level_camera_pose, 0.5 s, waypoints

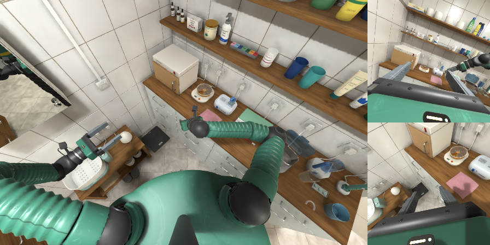R 19 716 416, -19 77 61, 95 0 30, 65. L -352 616 299, 65 7 76, 76 -13 -64, 110. Base. Camera 1857, 0 87 49, 100 0 0
R505679354481577561595500530065 L412654325565507576576487436110 B500500500

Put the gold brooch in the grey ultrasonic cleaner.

B483541687
